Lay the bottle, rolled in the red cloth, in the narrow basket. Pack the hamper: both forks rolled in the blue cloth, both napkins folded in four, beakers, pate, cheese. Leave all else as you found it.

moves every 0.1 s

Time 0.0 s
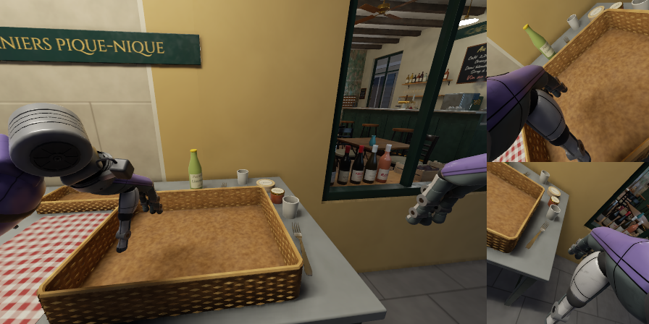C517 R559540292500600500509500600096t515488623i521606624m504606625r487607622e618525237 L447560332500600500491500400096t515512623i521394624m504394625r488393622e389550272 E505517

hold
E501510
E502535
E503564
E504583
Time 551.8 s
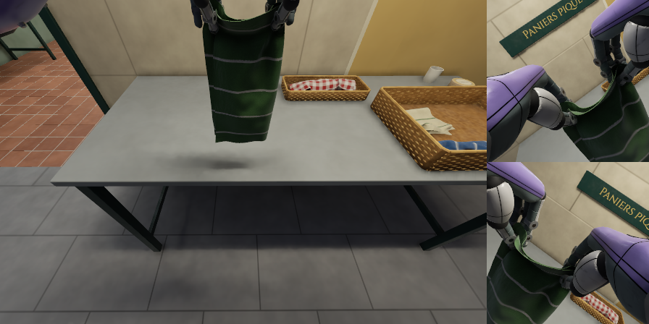C548 R511520343485592537480460590000t516543622i521557625m504555624r487553622e595497277 L486520343514591538481540410000t516459625i522446627m504450626r488455620e408519288 E500549

B507468501
B507468500
B508467500
B508466500
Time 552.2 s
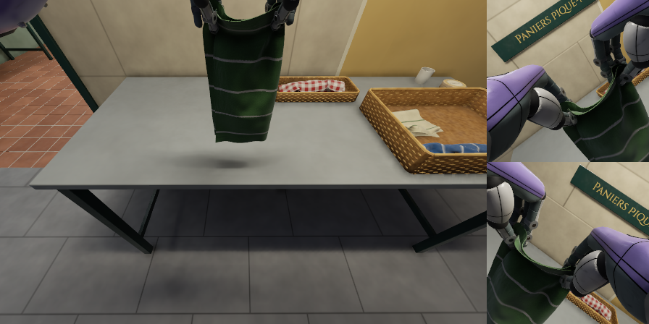C548 R511520343485592537480460590000t516543622i521557625m504555624r487553622e596497277 L486520343514591538481540410000t516459625i522446627m504450626r488455620e409519288 E500549

B508465500
B508464500
B509464501
B509464501
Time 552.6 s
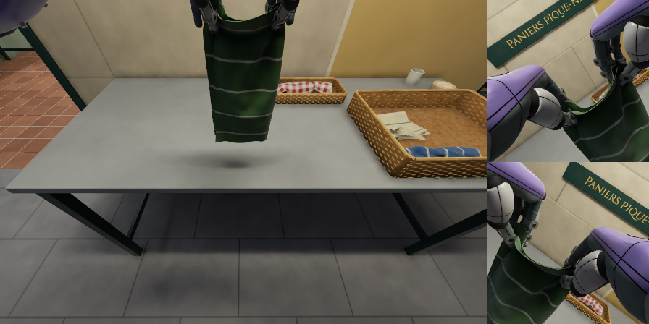C548 R511520343485592537480460590000t516543622i521557625m504555624r487553622e593497276 L485520343514591538481540410000t516459625i522446627m504450626r488455620e407519288 E500549

B509463500
B509461500
B509461500
B509460500
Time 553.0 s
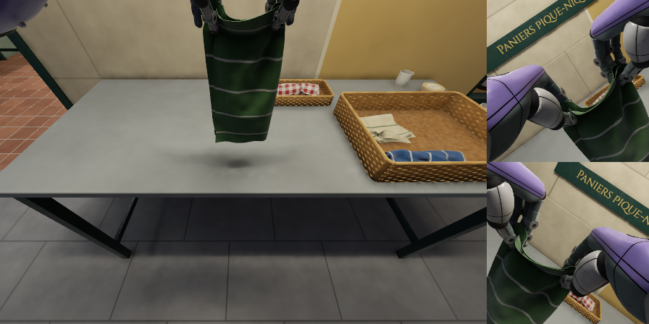C548 R511520343485592537480460590000t516543622i521557625m504555624r487553622e596497277 L486520343515591538481540410000t516459625i522446627m504450626r488455620e409519288 E500549

B509460500
B509460501
B509459501
B509459500
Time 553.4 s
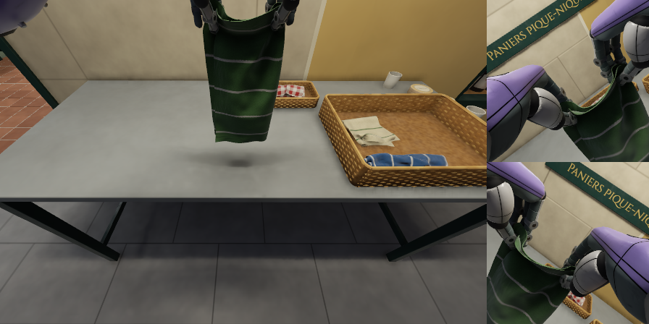C548 R511520343485592537480460590000t516543622i521557625m504555624r487553622e594497276 L486520343515591538481540410000t516459625i522446627m504450626r488455620e407519288 E500549

B510459500
B510458500
B510458501
B510458500
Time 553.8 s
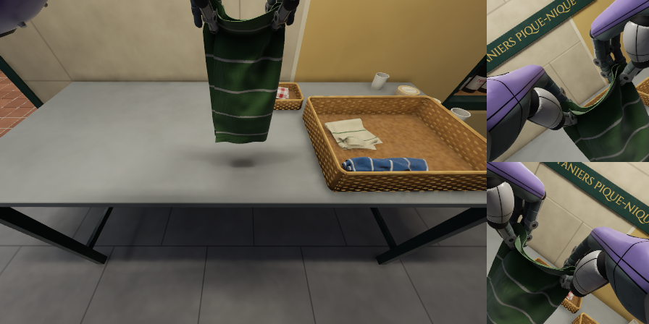C548 R511520343485592537480460590000t516543622i521557625m504555624r487553622e594497276 L486520343515591538481540410000t516459625i522446627m504450626r488455620e407519288 E500549

B509459500
B509458500
B510458501
B510458501
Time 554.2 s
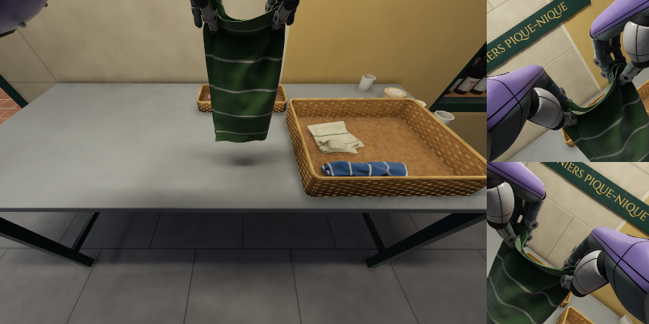C548 R511520343485592537480460590000t516543622i521557625m504555624r487553622e594497276 L486520343515591538481540410000t516459625i522446627m504450626r488455620e407519288 E500549

B509459500
B509459500
B510459500
B510459500
